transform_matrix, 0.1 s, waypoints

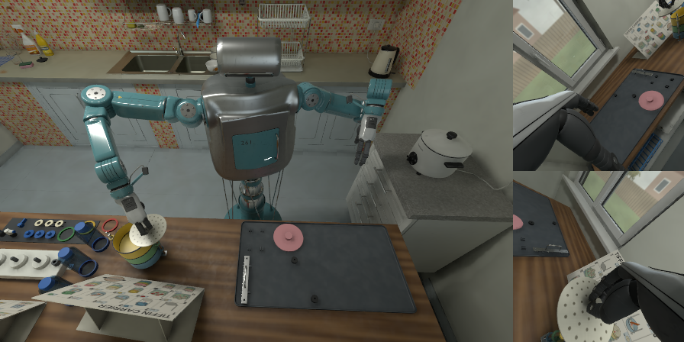R 358 -452 278, 0 0 -100, 96 27 0, 5, tips 16 36 124, 22 53 125, 4 58 125. L 319 340 401, 0 0 -100, -88 48 0, 96, tips 15 12 123, 21 -106 124, 4 -106 125. Base. Camera 834 -185 991, -65 17 -74, 26 97 0
right matrix: -0.273 0.962 0.005 0.358 0.962 0.273 0.001 -0.452 -0.001 0.005 -1.000 0.278; gripper: 0.005; thumb: 0.016 0.036 0.124; index: 0.022 0.053 0.125; middle: 0.004 0.058 0.125
left matrix: -0.478 -0.878 -0.001 0.319 -0.878 0.478 0.002 0.340 -0.001 0.002 -1.000 0.401; gripper: 0.096; thumb: 0.015 0.012 0.123; index: 0.021 -0.106 0.124; middle: 0.004 -0.106 0.125
base: 0.000 0.000 0.000

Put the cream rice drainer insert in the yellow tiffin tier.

right matrix: -0.279 0.960 0.004 0.336 0.960 0.278 0.003 -0.499 0.002 0.005 -1.000 0.282; gripper: 0.000; thumb: 0.018 0.051 0.119; index: 0.020 0.041 0.120; middle: 0.004 0.052 0.122
left matrix: -0.475 -0.880 0.002 0.320 -0.880 0.475 0.005 0.340 -0.005 0.000 -1.000 0.401
